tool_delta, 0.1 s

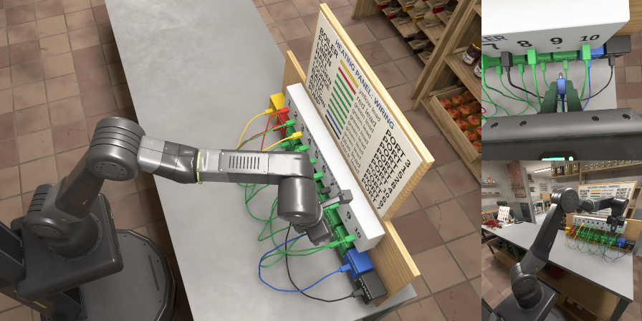R 193 946 388, 38 92 14, 34 0 -94, 13. Base. Camera 1178, 0 85 52, 100 0 0

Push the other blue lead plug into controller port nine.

R519500517500501500487
